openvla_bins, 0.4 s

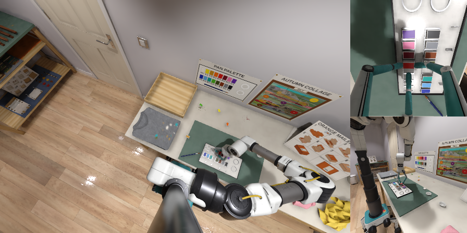R 339 281 1173, -12 30 95, -81 52 -27, 26, tips 0 -23 199, 19 11 199, -12 7 197. Base. Camera 2038, -1 -36 -93

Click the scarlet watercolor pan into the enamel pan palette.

129 128 129 128 128 128 16 128 128 128 128 128 128 128 128 128 128 128 128
